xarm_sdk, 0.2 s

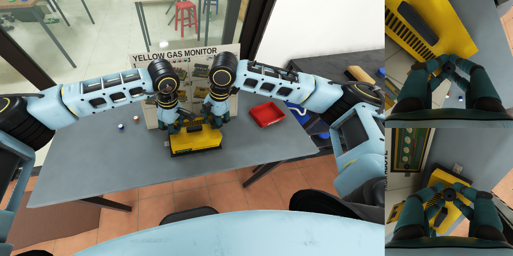R 434 -157 102, 0 0 -100, -89 -45 0, 14, tips 18 -16 131, 19 15 131, -19 17 131, -19 -15 131. L 433 -2 102, 0 0 -100, -76 64 0, 0, tips 19 7 131, 19 -7 131, -19 -8 132, -19 7 131. Base. Head -11 56. Camera 124 -15 550, 55 -11 -83, -19 -98 0
right.set_servo_cartesian([433.7, -156.9, 101.7, 179.8, 0.0, -63.4])
right.set_gripper_position(110)
right.move_thumb(18.4, -15.6, 131.1)
right.move_index(18.6, 15.0, 130.8)
right.move_middle(-18.6, 16.5, 131.1)
right.move_ring(-18.6, -14.9, 131.1)
left.set_servo_cartesian([432.9, -1.9, 101.7, 179.8, 0.0, -130.2])
left.set_gripper_position(0)
left.move_thumb(18.8, 6.6, 131.4)
left.move_index(18.6, -7.3, 131.2)
left.move_middle(-18.6, -7.8, 131.5)
left.move_ring(-18.6, 6.7, 131.0)
base.move(0.0, 0.0, 0.0)
head.move(-10.9, 56.0)

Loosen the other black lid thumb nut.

right.set_servo_cartesian([433.4, -157.1, 101.5, 179.8, 0.0, -99.7])
right.set_gripper_position(112)
right.move_thumb(18.2, -15.1, 130.8)
right.move_index(18.6, 15.1, 131.1)
right.move_middle(-18.6, 15.5, 130.7)
right.move_ring(-18.6, -15.2, 130.9)
left.set_servo_cartesian([433.3, -1.8, 102.0, 180.0, 0.0, -93.9])
left.move_thumb(18.8, -4.5, 125.8)
left.move_index(18.6, 8.4, 123.2)
left.move_middle(-18.6, 9.0, 123.4)
left.move_ring(-18.6, -8.4, 123.4)
base.move(0.0, -0.1, 0.0)
